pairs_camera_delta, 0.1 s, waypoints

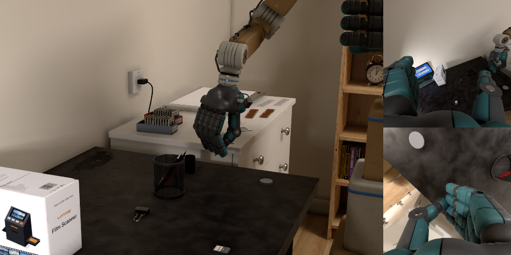R 77 51 1542, -15 97 17, -85 -4 -53, 0, tips 0 -10 180, 43 7 183, 14 7 183, -14 7 183, -43 7 183. L 315 -181 995, -93 -3 36, 35 15 92, 156, tips 0 97 180, 43 -93 183, 14 -93 183, -14 -93 183, -43 -93 183. Camera 1282, 0 -96 -27

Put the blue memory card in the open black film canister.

R: position x=-14 y=-14 z=+2 rotation rx=-0.1 ry=+12.0 rz=+3.2 thumb thumb_x=+0 thumb_y=+10 thumb_z=-4 index index_x=+0 index_y=-4 index_z=-2 middle middle_x=+0 middle_y=-4 middle_z=-2 ring ring_x=+0 ring_y=-5 ring_z=-2 little little_x=+0 little_y=-4 little_z=-2 | L: position x=+0 y=+0 z=+0 rotation rx=+0.0 ry=+0.0 rz=+0.1
